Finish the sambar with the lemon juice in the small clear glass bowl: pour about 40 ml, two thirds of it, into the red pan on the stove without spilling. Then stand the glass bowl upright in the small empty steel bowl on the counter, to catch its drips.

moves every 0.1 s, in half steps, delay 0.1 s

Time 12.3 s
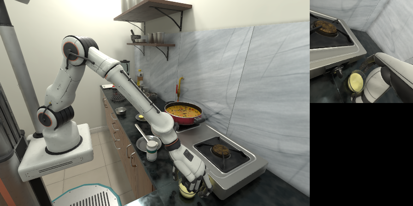C523 R541639356499600500585501447093t521510677i534624678m509624678r486557594l469555585e434508389

Rt500501500i500500499m500499500r499500500l501500500
Rt500498500i500498500r500500501
Rt500502500i500498500m500497500
Ri500494500m500495500
Ri500495500
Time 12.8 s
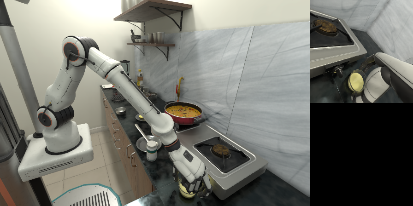C523 R541639356500600500584501447089t521512677i534623678m509622678r486557594l470555585e434508389

Rt500504500i500495500m500495500
Rt500499500i500495500m500495500
Rt500499500i500495500m500495500
Ri500499500m500501500
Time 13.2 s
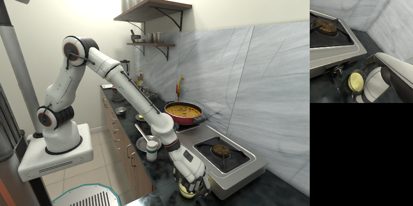C523 R541639356500600500584500446079t521516677i534617678m509615678r486557594l470555585e434508389

Rt500507500i500499500m500499500r500500499l500501499
Rt501514499i500497500m500497499r500500496l500501497
Rt501517499i499493500m500493499l501500496
Rt501514499r500500496l501501496
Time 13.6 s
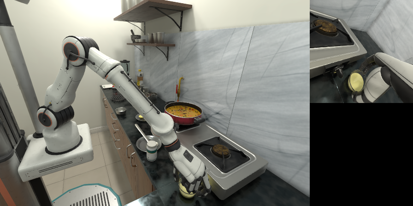C523 R541639356500600500584501446077t521517677i534615678m509615678r486557592l470556583e434508389

Rt500515498i499490499m500491498r500500496l501501496
Rr500500496l501501496
Rr500501496l500501497
Rt501516499i499492500m500492499r499501496l500501497
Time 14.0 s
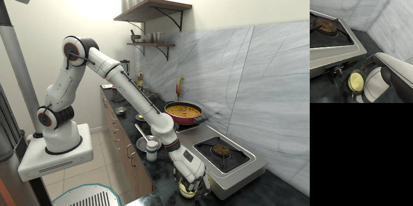C523 R541639356500600500584500446075t521517676i534614678m509613678r486557587l470557578e434508389

hold
R499492501r499501496l500501497
R499484501
R499468501
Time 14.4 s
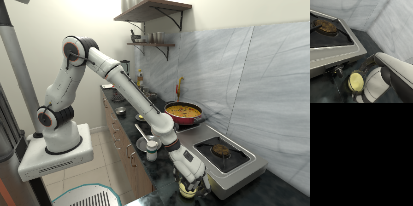C523 R541639356500600500584501446075t521517676i534614678m509613678r486558583l469558575e433508389

R497454500r500502498l500501498
R497438500
R497426500
R499422501
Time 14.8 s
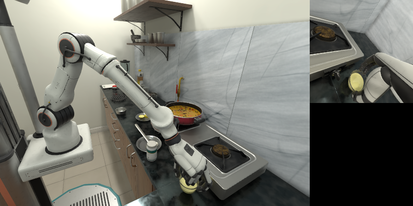C523 R541628356500600500584500446075t521517676i534614678m509613678r486560580l469559572e427504391

R499426501500500500500
R499436501
R499448501
R499464501
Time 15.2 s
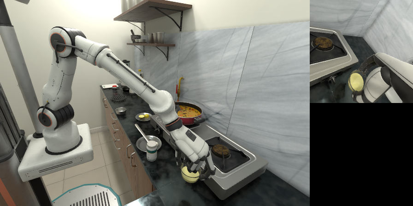C523 R541614356500600500584500446075t521517676i534614678m509613678r486560579l469559572e422501392

R500478500
hold
hold
R497498500
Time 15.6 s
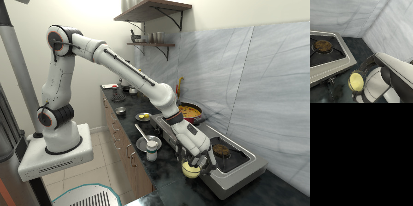C523 R541609356500600500584500446075t521517676i534614678m509613678r486560579l469559572e420500393

hold
hold
hold
R498492510
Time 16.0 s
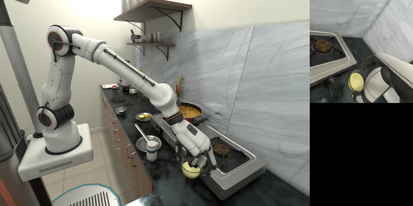C523 R541609356500600500584500446075t521517676i534614678m509613678r486560579l469559572e420500393

R500486520
R501474535500498500500
R502466548500494500500
R506456564500486500500
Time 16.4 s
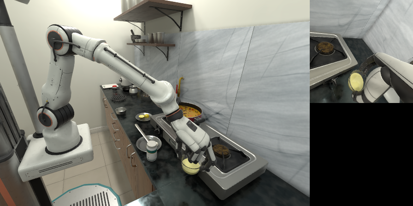C523 R541607360500600500585500447075t521517676i534614678m509613678r486560579l469559572e418499394

R510450576500478500500
R512446581501472501500
R512450575503470500500
R515454569503468500500
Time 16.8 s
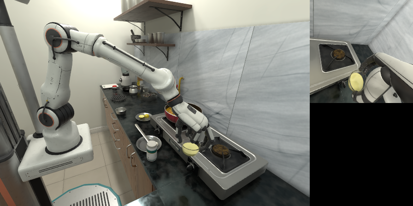C523 R543597376500600499592500460075t521517676i534614678m509613678r486560579l469559572e415498398

R513458568503466500500
R515464567504468499500
R513468565504468499500
R515474567503468500500
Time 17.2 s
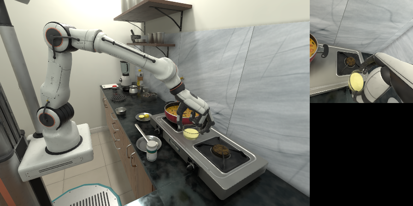C523 R547587393500600500599500487075t521517676i534614678m509613678r486560579l469559572e414497400

R515478567503468500500
R515482572503468500500
R515482578504468499500
R515486586504468499500
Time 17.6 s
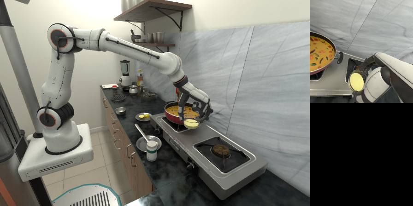C523 R550583408499600500599501511075t521517676i534614678m509613678r486560579l469559572e418499401

R516492591503470500500
R516496599503472500500
R513500605504476499500
R510506608500484497500
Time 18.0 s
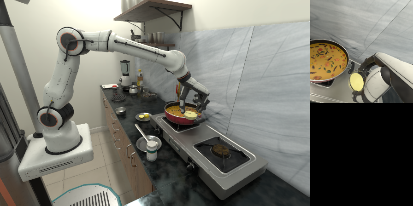C523 R553582426499600500595501531075t521517676i534614678m509613678r486560579l469559572e422501404

R507510608496490496500
R503518606489496494500
R500522598486500491500
R499524585482500490500
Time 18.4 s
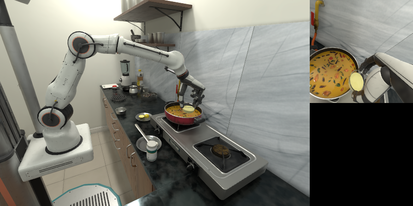C523 R556584449501600495592501539075t521517676i534614678m509613678r486560579l469559572e427504412

R498520566478500488500
R497514548475500488500
R497504531473498487500
R496496518470498487500
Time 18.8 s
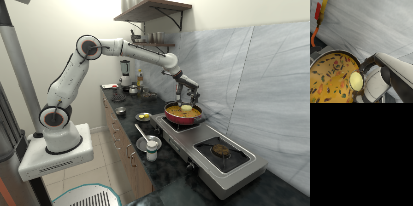C523 R556589465509597477592501538075t521517677i534614678m509613678r486560579l469559572e428507422

R493492513470500487500
R493492510470500487500
R494494508472498488500
R494498508473498490500
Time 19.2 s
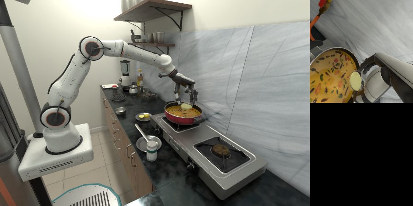C523 R556588467517589459592500538075t521517677i534614678m509613678r486560579l469559572e427507426

R493500507475500491500
R494500506476500490500
R496500507477500491500
R494502508477500491500
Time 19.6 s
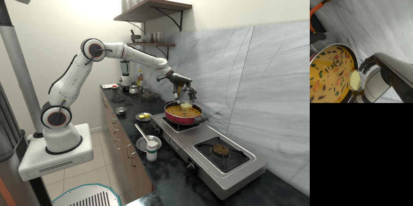C523 R555587468525577442592500539075t521517677i534614678m509613678r486560579l469559572e428510432

R494502508477500491500
R493502507477500491500
R494502506477500491500
R496502507480500491500
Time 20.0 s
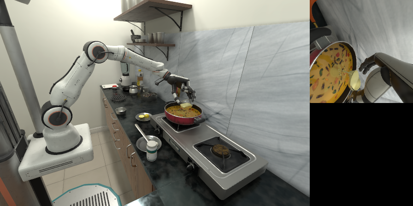C523 R554587469529565430592500539075t521517677i534614678m509613678r486560579l469559572e428513437

R497502506482500493500
R496502504483500494500
R496500504486500494500
R497498503489500494500
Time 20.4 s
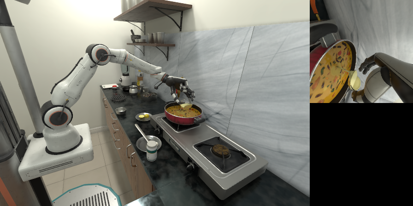C523 R554587471532555423592500539075t521517677i534614678m509613678r486560579l469559572e429515441

R496498501492500497500
R497498500493500499500
hold
R499498499
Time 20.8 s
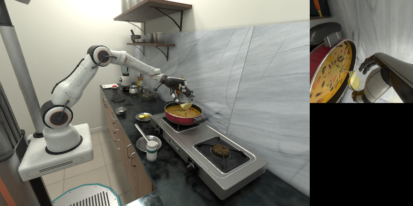C523 R554587471534549419592500539075t521517677i534614678m509613678r486560579l469559572e430517443

hold
hold
hold
hold
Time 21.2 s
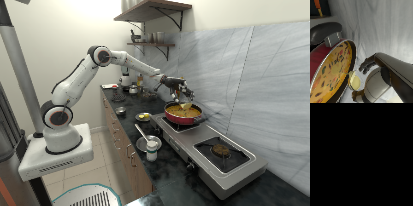C523 R554587471534548419592500539075t521517677i534614678m509613678r486560579l469559572e430517443

hold
R499498493
hold
hold
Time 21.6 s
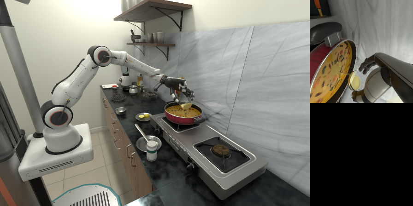C523 R554587471534548419592500539075t521517677i534614678m509613678r486560579l469559572e430516443

hold
hold
R500496494508500503500
R502494490518500507500
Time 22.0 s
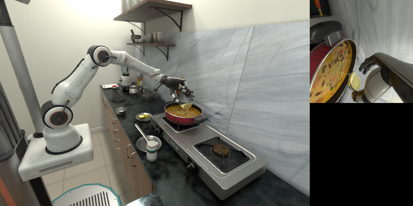C523 R554587471534548419592500539075t521517677i534614678m509613678r486560579l469559572e430516443

R504488484527500510500
R504488484528500512500
R504488484531500512500
R504488484532500513500
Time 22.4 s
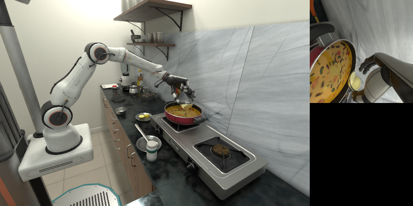C523 R554587469529565430592500539075t521517677i534614678m509613678r486560579l469559572e428511435

R503486483532500513500
R504490484534500512500
R504494484534500512500
R504496484532500513500
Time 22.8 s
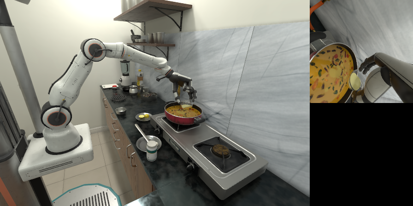C523 R555586467523581445592500539075t521517677i534614678m509613678r486560579l469559572e427509430

R499492487531500512500
R493488493531500512500
R480478500532502513500
R466470508532502513500
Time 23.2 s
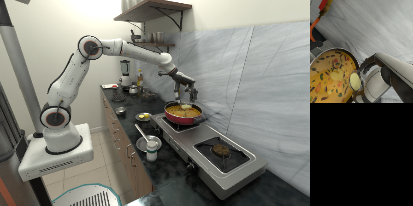C523 R554585466513594468592500539075t521517677i534614678m509613678r486560579l469559572e425505422

R449470522532500513500
R435474530531500512500
R422486540528500512500
R415498544522500512500
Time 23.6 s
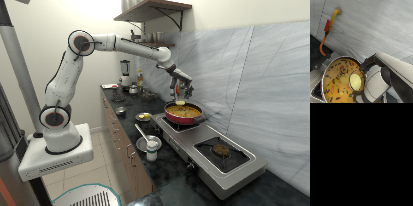C523 R544580472506599488592499539075t521517677i534614678m509613678r486560579l469559572e419501418

R410510548515500510500
R412514550511500506500
R410514551
R410512551
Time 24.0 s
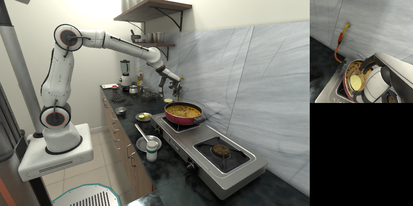C523 R523582485501600502592499539075t521517677i534614678m509613678r486560579l469559572e405496415

R412510553500500503500
R410510551
R412512550
R412516550
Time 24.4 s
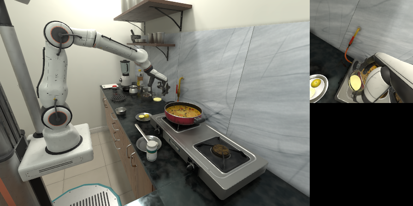C523 R506585495500600502592499539075t521517677i534614678m509613678r486560579l469559572e399494414

R415518550
R413522551
R415522550
R416522549
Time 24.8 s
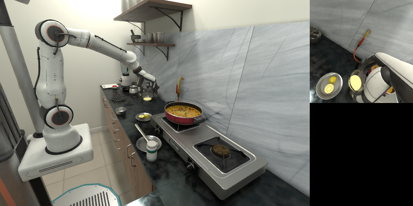C523 R487589506500600502592499538075t521517677i534614678m509613678r486560579l469559572e394494413

R415522550
R415524550
R415524550
R415524550
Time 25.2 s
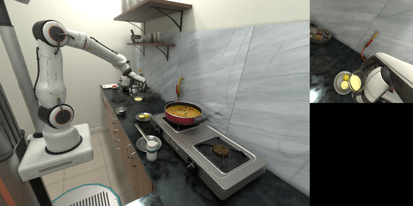C523 R468594518500600502592499538075t521517677i534614678m509613678r486560579l469559572e392494415

R416524549
R416524549
R417528547
R422534546
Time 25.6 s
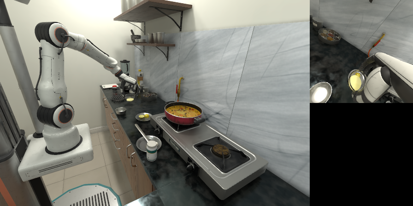C523 R449600529500600502592499538075t521517677i534614678m509613678r486560579l469559572e390495421

R426544544
R436552537
R449554528
R466546519
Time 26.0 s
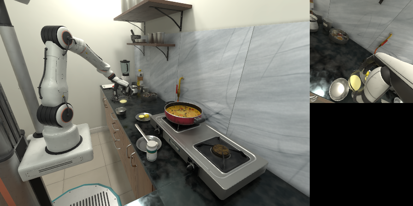C523 R433610539500600502592499539075t521517677i534614678m509613678r486560579l469559572e389497431

R482532510
R491520503
R496508499
hold
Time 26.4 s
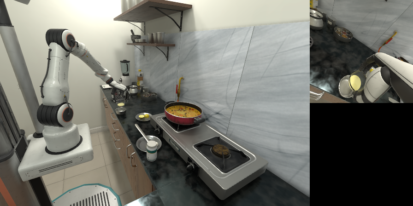C523 R428618542500600502592500539075t521517677i534614678m509613678r486560579l469559572e388499437

hold
hold
hold
hold
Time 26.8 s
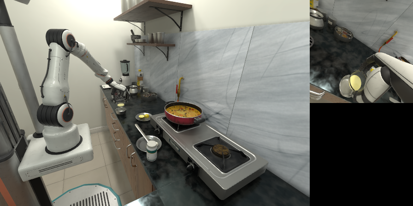C523 R428618542499600502592500539075t521517677i534614678m509613678r486560579l469559572e388499436

R501498499
hold
hold
hold
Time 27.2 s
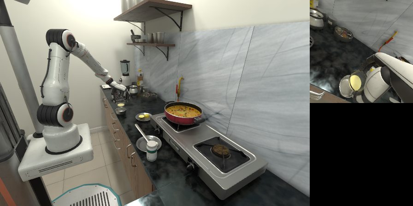C523 R428619543499600502592500539075t521517677i534614678m509613678r486560579l469559572e389499437

R500502500
R499508501
R497518500
R496526501499500499500
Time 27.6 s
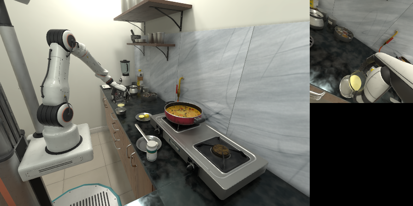C523 R428620543499600502592500539075t521517677i534614678m509613678r486560579l469559572e389500437

R496536501
R497542503
R500540500
R499532499500500500500
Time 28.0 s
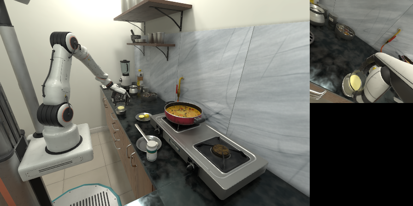C523 R427628544500600501592500539075t521517677i534614678m509613678r486560579l469559572e389502443

R500524497
R500518497
R500514497
R500514497
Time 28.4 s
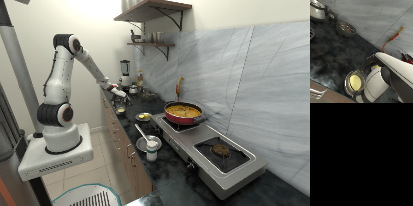C523 R427634544500600501592500539075t521517677i534614678m509613678r486560579l469559572e389504446

R500514497
R500510497
hold
hold
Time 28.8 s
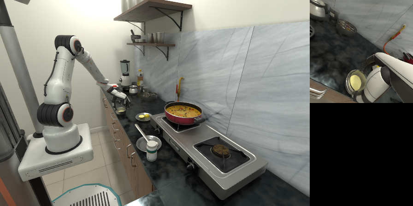C523 R427637544500600501592500539075t521517677i534614678m509613678r486560579l469559572e389505448

hold
R499498499t500508500i500496500m500496500r500501500
Rt501500500i500499500m500499500r500500499
Rt500499500i500501500m500501500r500499500
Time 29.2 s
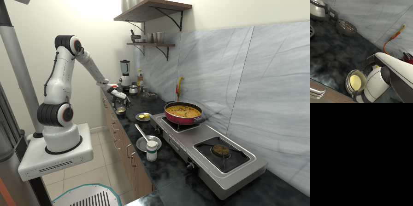C523 R427637544500600501592500539076t521517677i534614678m509613678r486560579l469559572e389505448

Rt500499500i500502500m500502500r500499500
Rt500499500i500503500m500503500
Rt500498500i500503500m500503500r500501500
Ri500503500
